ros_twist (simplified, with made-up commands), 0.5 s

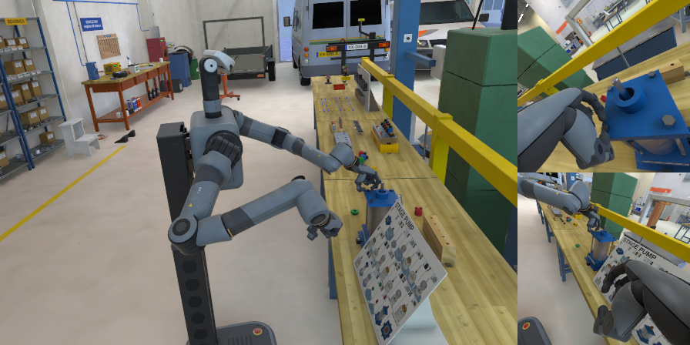R 330 -382 283, -17 38 -91, 91 42 1, 11, tips 17 28 107, 26 65 108, 6 44 75, -13 40 67. L 651 -13 225, 7 1 -100, -97 -22 -7, 9, tips 18 -28 107, 26 -64 108, 6 -44 74, -13 -40 66. Base. Camera 34 -1383 933, 11 92 -38, 99 -15 -7

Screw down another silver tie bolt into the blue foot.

right_twist: {linear: {x: 0.000, y: 0.000, z: 0.000}, angular: {x: 0.00, y: 0.00, z: 0.00}}
right_gripper: {position: 0.011}
right_thumb: {thumb_x: 0.000, thumb_y: 0.000, thumb_z: 0.000}
right_index: {index_x: 0.000, index_y: 0.000, index_z: 0.000}
right_middle: {middle_x: 0.000, middle_y: 0.000, middle_z: 0.000}
right_ring: {ring_x: 0.000, ring_y: 0.000, ring_z: 0.000}
left_twist: {linear: {x: -0.002, y: 0.001, z: -0.001}, angular: {x: 0.00, y: -0.01, z: 0.92}}
left_gripper: {position: 0.001}
left_thumb: {thumb_x: -0.001, thumb_y: -0.007, thumb_z: -0.002}
left_index: {index_x: -0.001, index_y: 0.014, index_z: -0.002}
left_middle: {middle_x: 0.000, middle_y: 0.000, middle_z: 0.000}
left_ring: {ring_x: 0.000, ring_y: 0.000, ring_z: 0.000}
cmd_vel: {linear: {x: 0.000, y: 0.000}, angular: {z: -0.002}}
